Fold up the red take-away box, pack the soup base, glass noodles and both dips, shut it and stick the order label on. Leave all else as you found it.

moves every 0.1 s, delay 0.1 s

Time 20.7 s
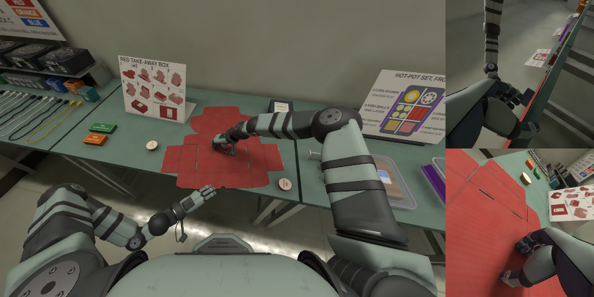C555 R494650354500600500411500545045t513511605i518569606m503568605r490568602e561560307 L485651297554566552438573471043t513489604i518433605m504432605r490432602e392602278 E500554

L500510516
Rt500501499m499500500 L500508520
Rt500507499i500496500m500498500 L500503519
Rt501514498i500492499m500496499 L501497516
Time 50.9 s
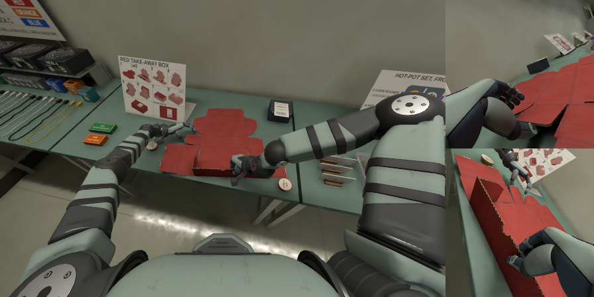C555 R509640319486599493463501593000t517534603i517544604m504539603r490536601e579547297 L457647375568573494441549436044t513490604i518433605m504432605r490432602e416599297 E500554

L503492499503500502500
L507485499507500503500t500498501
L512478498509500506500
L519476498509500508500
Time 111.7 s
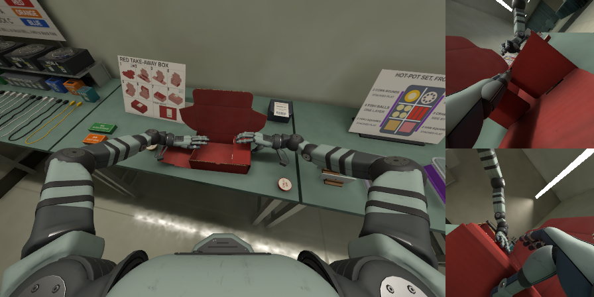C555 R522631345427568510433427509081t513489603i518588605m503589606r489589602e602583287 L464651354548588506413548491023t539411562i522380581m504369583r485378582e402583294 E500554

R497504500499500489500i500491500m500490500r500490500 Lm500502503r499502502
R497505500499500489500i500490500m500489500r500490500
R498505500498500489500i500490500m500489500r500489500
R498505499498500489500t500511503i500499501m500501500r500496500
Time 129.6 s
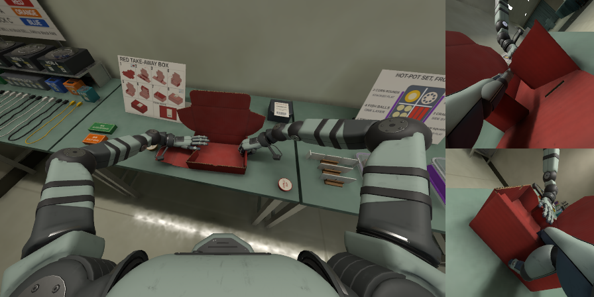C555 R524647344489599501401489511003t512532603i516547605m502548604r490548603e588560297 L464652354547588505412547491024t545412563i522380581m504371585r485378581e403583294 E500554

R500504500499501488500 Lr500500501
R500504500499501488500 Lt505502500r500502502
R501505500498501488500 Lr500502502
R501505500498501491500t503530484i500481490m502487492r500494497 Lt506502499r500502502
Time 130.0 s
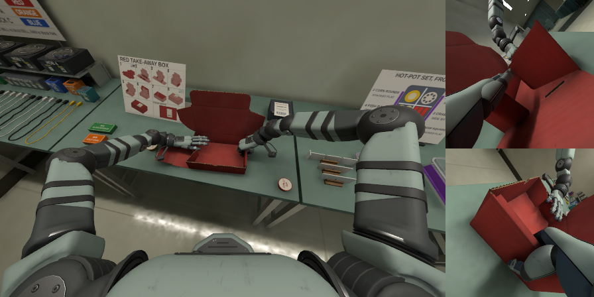C555 R523647344506600500401505512003t512531603i516546604m503546603r490547602e581555299 L465652354547588505412547491024t546413563i522380581m504371585r485379582e403583294 E500554

R502505500499501495500
hold
Rt504532483i499484492r501496498
hold
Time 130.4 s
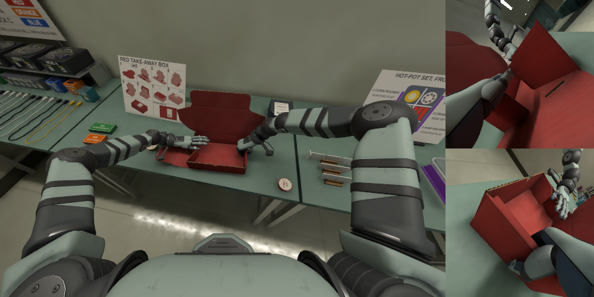C555 R523648345511599499401511512004t512530603i517545604m501546603r489546601e577553300 L465652354547588505412547491024t546413563i522380581m504371585r485379582e403583295 E500554

hold
hold
R504506499501501504500t501525488i497488494m503489493r500498499 Lt506502499
R504508499501501509500t500518493i497492497m503491495r500499499
R504509499501500511500t499511497i499497499m503495498
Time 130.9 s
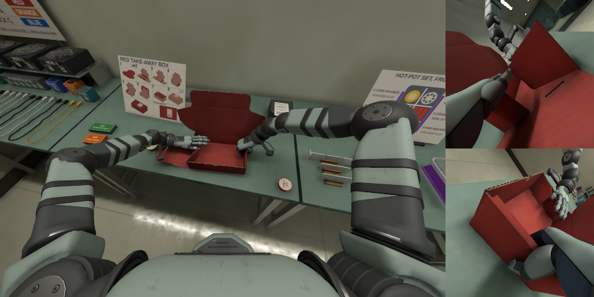C555 R523648345509600499401509512004t513529603i518545604m501546603r490546601e578554300 L465652354547588505412547491024t546413563i522380581m504371585r485379582e403583294 E500554

R503510500501500511500t500508498i501499500m502497499r501500500 Lt507502499
R503511499501501511500t500505499i501500500m500499501r500501500
R502509499501501511500t501504499i500501500m500500501
R501505499501500508500t501503499m500500501r500501500
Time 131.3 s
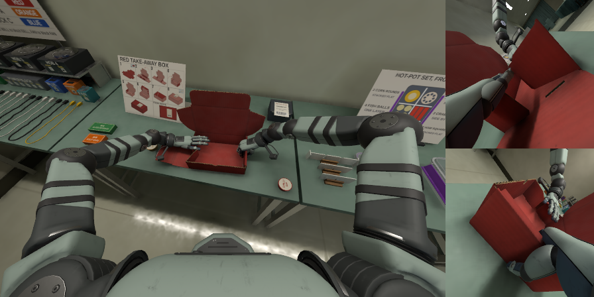C555 R523650345493600501401493512006t511528604i517546604m504546603r490547601e585560298 L465652354547588505412547491024t547413562i522380581m504371585r485379582e403583294 E500554

R502505499t501503499m500501500r500501501
Rm500501500r500502501
Rt501504499
Rt501503499i500501500r500500501
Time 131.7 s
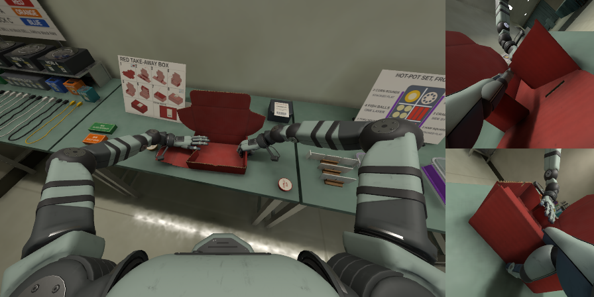C555 R523650345487599502402487512010t512525604i517547604m504548604r490548602e587562298 L465652354547588505412547491024t547413562i522380581m504371585r485379582e403583294 E500554

Rr500499500
hold
Rt501503500i500499500
R503503498t501502500
R502497498t500501500i500499500
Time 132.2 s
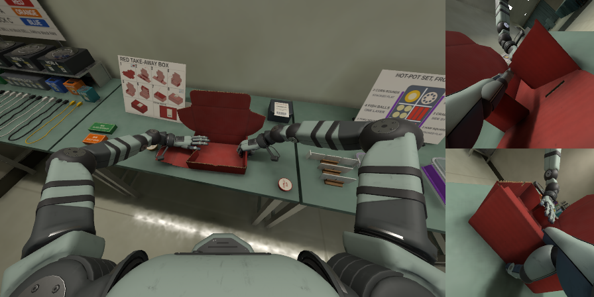C555 R523650345487599502402487512011t512525604i517548605m504548604r490548602e587562298 L465652354547588505412547491024t547413562i522380581m504371585r485379582e403583294 E500554

R502489498t500500499i500501500m500501500r500501500e506498496
R502478499t500499500
R503470499500500503500i500502500m500501500r500501500
R503466499501500504500t500498500m500501500r500501500 Lr500500501
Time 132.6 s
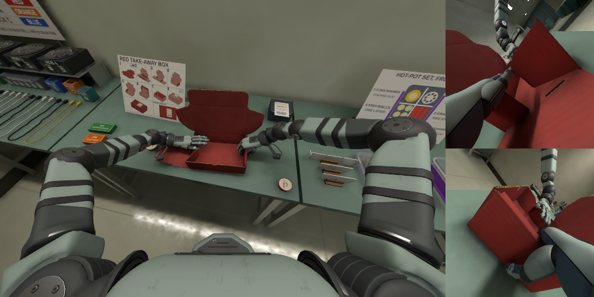C555 R523643344486599502402486512013t512524604i517550605m504550605r489550603e589560296 L464652354547588505412547491024t548413562i522380581m504371585r485379582e403583294 E500554

R503464499501500504500t500496500i500503500m500503500r500503500 Lt503502501
R503462499500500504500t500493500i500509500m500509500r501506499
R503464499500500504500t500491500i500514499m500514499r500511499 Lt501501501r500502503
R503477499t501492500i500515499m500515499r501516498 Lr500503503
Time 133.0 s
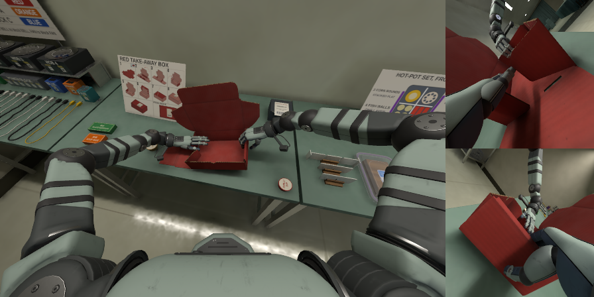C555 R524628344480598502403480512026t512519604i517557605m504557605r490556603e593553291 L464652353547588505412547491025t549413562i522380581m504371585r485378582e403583294 E500554

Ri500509500m500509500 Lr500500501
Ri500502501m500502501r500509498 Lt501500500
Ri500498501m500498501r499500501 Lr499498497
Ri500497500m500497500r499496501 Lt499500500r499499498
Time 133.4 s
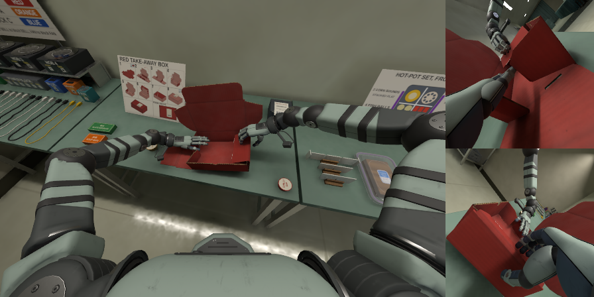C555 R525625344479598503403479512043t513513604i517568605m504568605r490571601e594550289 L464652354547588505412547491025t549414563i522380581m504371585r485379583e403583294 E500554

Ri500498500m500498500 Lt500501500r500499499
Rt500501500 Lt498499500
hold
Rt500499500i500501500m500501500 Lr500500501
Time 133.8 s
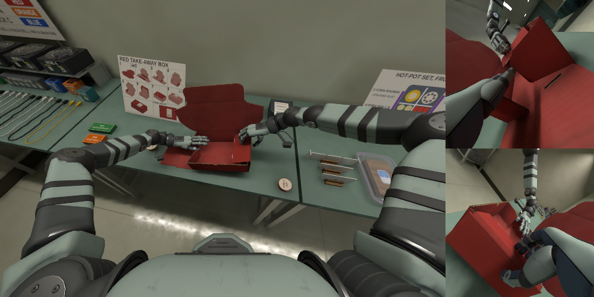C555 R525625344479598503403479512041t513513604i517566605m504566605r489567602e594551289 L464652353547588505412547491025t548414563i522380581m504371585r485377581e403583294 E500554

R500504499500501500500t500496500i500504500m500505500r500504500 Lr500501502
R501512497500501501500
R502518496500502502500m500505500 Lr500503504
R502520497500502502500m500502500
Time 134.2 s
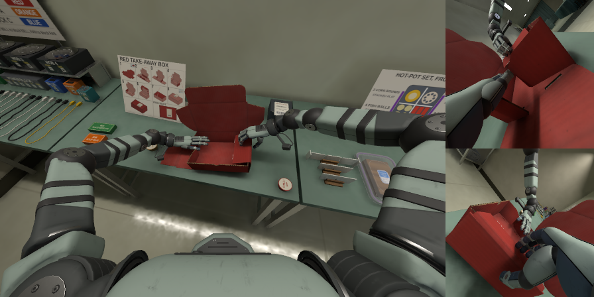C555 R525627344479598503403478513047t513510604i517569605m504569605r489569602e595552290 L464652354547588505412547491024t547413563i522380581m504371585r485377581e403583294 E500554

R500520497501501502500m500499500
R499519498 Lr500503503
R498519499500500499500 Lr500503503
R497519500499500497500 Lr499499498
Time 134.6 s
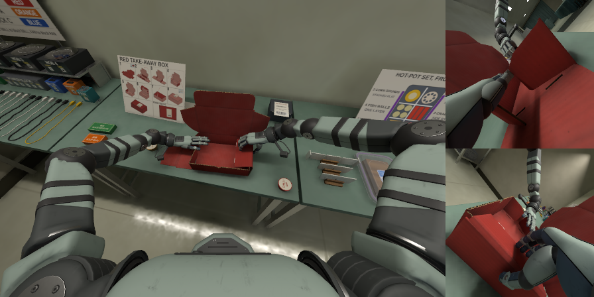C555 R525636343476597504404476514049t513509604i517570605m504570605r489570602e595557291 L464652354547588505412547491024t546413563i522380581m504371585r485380584e403583294 E500554

R496519500499500494500
R496519500499500490500
R497514500499500491500e488501508 Lr500499499
hold
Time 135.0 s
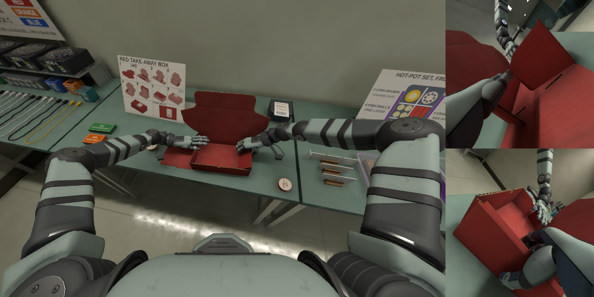C555 R524643343484599502402484514049t513509604i517570605m504570605r489570602e591558294 L464652354547588505412547491024t546412563i522380581m504371585r485378581e403583294 E500554

hold
Lt502501500
Rt500501500r500499500 Lr500502502
R500501499500500498500t500504500r500496500
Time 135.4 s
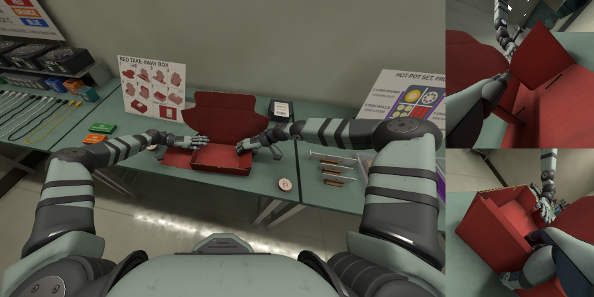C555 R524645343488599502402487514049t513509604i517570605m504570605r489570602e590559295 L464652354547588505412547491024t545412563i522380581m504371585r485377580e403583294 E500554

R499503499500500497500t500506500r500495500 Lt503501499r500502502
R498504500499500496500r500495500 Lr500502502
R498505500499500495500t500500501r500500501 Lt503501500r500502502
R499504499500500496500t501516497i500490499m500495499r500498500 Lr500501501
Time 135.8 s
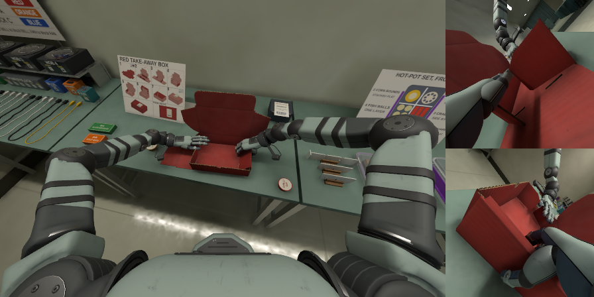C555 R524646343492600501401492515045t513512604i517570605m504570605r489566602e588558296 L464652354547588505412547491024t545412562i522380581m504371585r485379582e403583294 E500554

R501503499500500497500t503532491i500481497m500490498r500496500 Lr500500501
R503502499t504540484i500477495m500488497r501494499
R503500499500500499500t503533486r501494499 Lt503501500
R503499499500500499500t503532485i499476492m500487497r500494499
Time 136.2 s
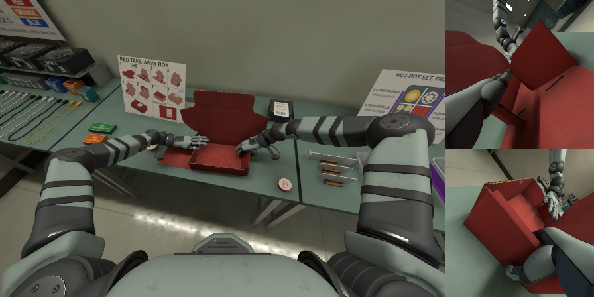C555 R525648343496600501401496515026t514525602i518562605m504563604r490563602e586558297 L464652354547588505412547491024t546412563i522380581m504371585r485378582e403583294 E500554

R503499500500500498500t503530486i499475492m500486497r500494499 Lt504501500
R504500500t503530486i499474492m500486497r500493499
R505501499
R507502498500501499500m501487496 Lt504501500
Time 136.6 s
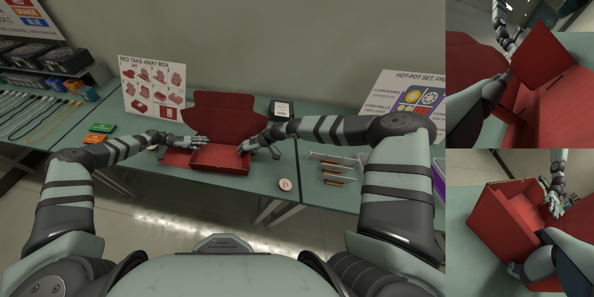C555 R526648343498600501401498514022t514527603i518561605m503561605r489561602e587557297 L465652354547588505413548491024t547413563i522380581m504371585r485378582e403583294 E500554

R507501498499501498500 Lt502501500r499500500
R506501499500500500500 Lt504501500
R505500500501500503500 Lt502501500
R504500499501501506500
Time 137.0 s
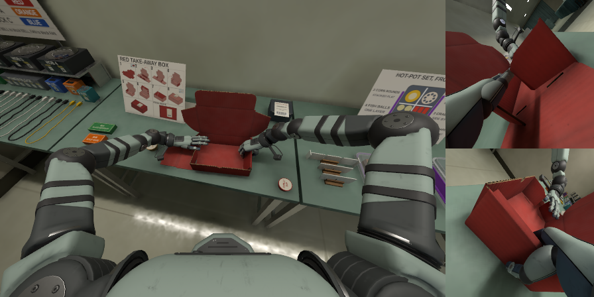C555 R528648343498600501401498514022t514527603i518560605m504561605r489561602e587557296 L465652354547588505412547491025t548413562i522380581m504371585r485378581e403583294 E500554

R504500498500501507500 Lt502501500r500501501
R503500498500500507500r501493498
R503499499501500507500 Lt499499500
R502499499502500508500 Lr500502501
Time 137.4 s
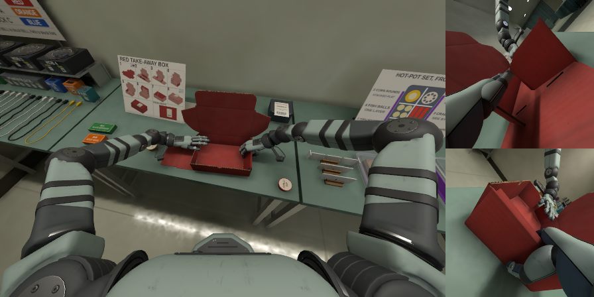C555 R528648343489599501402489514021t513527603i519560605m504561605r490561602e591559295 L464652354547588505412547491025t548413562i522380581m504371585r485378581e403583294 E500554

R502498499501500508500 Lt499500500r500502502
R502498499501501506500 Lt500501500
R502499500501501504500 Lt499500500r500500501
Lt499500500r500501501
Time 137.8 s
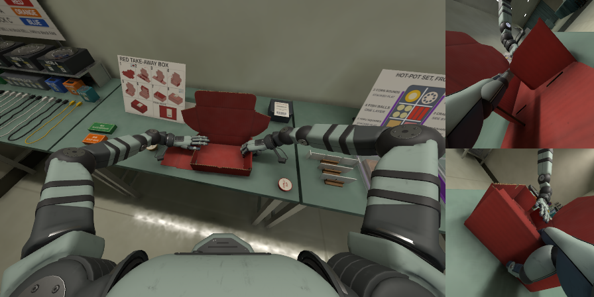C555 R528647343481598503403481514021t513527602i519560605m504561605r490561602e594562293 L464652354547588505412547491025t546413562i522380581m504371585r485379582e403583294 E500554

Ri498476491m500487495
Lt501500500
Lt501500500r499502502
Lr499502503
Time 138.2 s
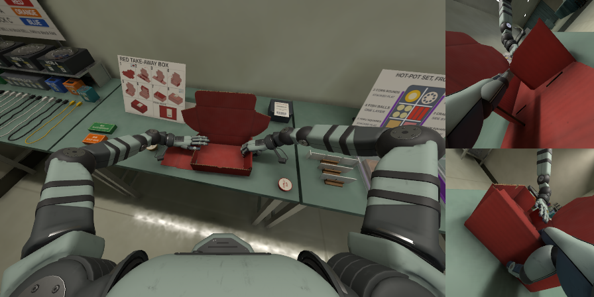C555 R528647343480598503403480514021t513527602i516560605m504561605r490561602e594563293 L464652354547588505412547491024t546413562i522380581m504371585r485379582e403583294 E500554

hold
Rt504528487 Lr500501502
R500500500500500498500 Lr500500501
R500500500499500493500
R499499500498501490500 Lr500501500
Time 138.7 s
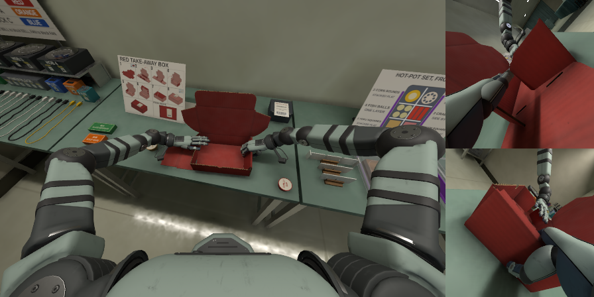C555 R528647343481598503403481514021t512527602i516560605m504561605r490561602e594562293 L464652354547588505412547491024t546413562i522380581m504371585r485379583e403583294 E500554

R499500500498501488500 Lr500501500
R499501499498501488500 Lt499500500
R500501499498501488500t505530485r500495499
Lt501500500
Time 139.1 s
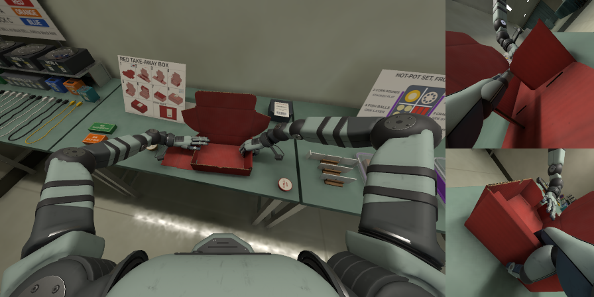C555 R528647343497600501401497514021t512526603i516558605m504559604r490559601e588557296 L465652354547588505412547492024t546413562i522380581m504371585r485380585e403583294 E500554

R502501499500500500500 Lr499498497
R503501499501500505500t505532484i501480492
R504501499501501506500 Lr499498496
R503501499500501506500 Lr499498496
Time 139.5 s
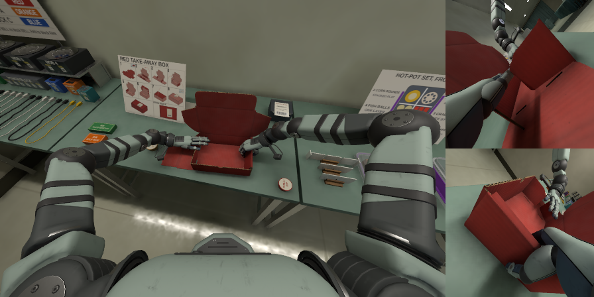C555 R528647343500600500401500514020t513525603i516558604m504559604r490558601e587556296 L465652354547588505412547492024t547413562i522380581m504371585r485380584e403583294 E500554

R502501498500500507500 Lr499498496
R502500498501500507500 Lr500498496
R502500498501500507500 Lr500498496
R502500499501500507500t504530485i499479492r500495499 Lr500498495
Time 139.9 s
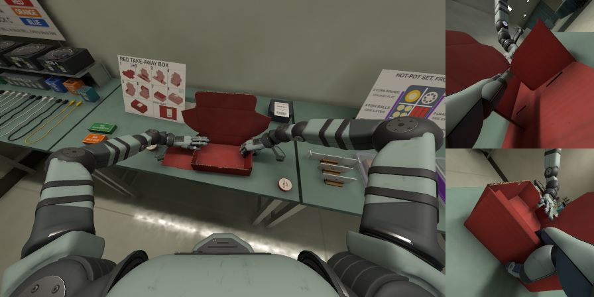C555 R528647343490599502402489514020t513526603i518558605m504559604r490559601e590559295 L465652354547588505412547492024t547413562i522380581m504371585r485379583e403583294 E500554

R502500499501500508500 Lr499498494
R502499499501501506500 Lr499497494
Lr499499496
hold
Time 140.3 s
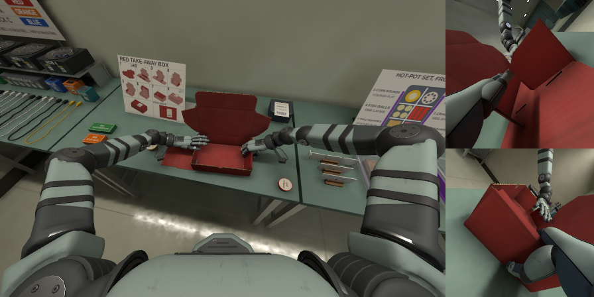C555 R528647343481598503403481514019t513527603i519559605m504559605r490560602e594562293 L464652353547588505412547491024t547413562i522380581m504371585r485376577e403583294 E500554

Lr500501500
Rt504528487m500488495 Lr500501501
Lr500501502
Lr501501503
R500499499500500499500 Lr501501503
R499499499499500494500 Lr501501503
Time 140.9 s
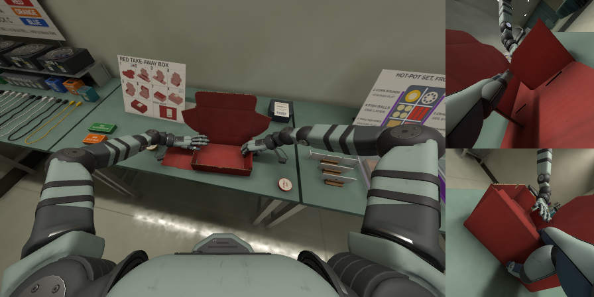C555 R528647343481598503403481515020t513527603i519558605m504559605r490560602e594562293 L464652353547588505412547491024t547413562i522380581m504371585r485377577e403583294 E500554

R499500500499500490500 Lr500501503
R499500500499500489500
R499500499498500489500 Lr500501502
R499500499498501488500e483491507 Lr500501502
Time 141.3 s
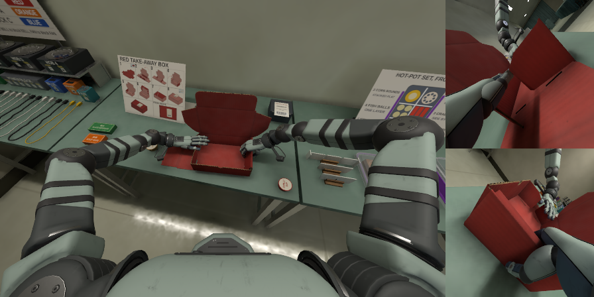C555 R528647343493600502401493514019t513526603i519558605m504559604r490559602e589558295 L464652353547588505412547491024t547413562i522380581m504371585r485377580e403583294 E500554

R500501499t504533484i498477491m500486495 Lr500502502
R501500499500500500500 Lr500502503
R502500499500500505500t505535483i499479492m500488496 Lr500502503
R503500500501500507500 Lr500502503
